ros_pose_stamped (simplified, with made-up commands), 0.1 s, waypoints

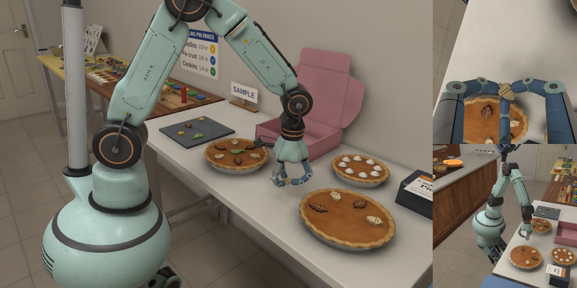R 335 -246 62, 1 0 -100, 100 2 1, 23, tips 0 -20 132, 18 10 132, -16 9 131. Base. Camera -281 -710 564, 55 71 -45, 79 -62 -1
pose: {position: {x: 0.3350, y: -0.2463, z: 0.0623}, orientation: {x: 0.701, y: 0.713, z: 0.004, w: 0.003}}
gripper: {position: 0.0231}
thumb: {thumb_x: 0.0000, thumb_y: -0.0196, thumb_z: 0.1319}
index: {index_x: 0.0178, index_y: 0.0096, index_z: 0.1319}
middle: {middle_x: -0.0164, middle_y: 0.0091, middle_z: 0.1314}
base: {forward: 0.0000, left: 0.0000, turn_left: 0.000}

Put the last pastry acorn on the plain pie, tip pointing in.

pose: {position: {x: 0.3174, y: -0.3376, z: 0.0613}, orientation: {x: 0.639, y: 0.769, z: -0.003, w: 0.007}}
gripper: {position: 0.0087}
thumb: {thumb_x: 0.0000, thumb_y: -0.0180, thumb_z: 0.1309}
index: {index_x: 0.0156, index_y: 0.0082, index_z: 0.1309}
middle: {middle_x: -0.0148, middle_y: 0.0078, middle_z: 0.1301}
base: {forward: -0.0003, left: 0.0001, turn_left: -0.001}
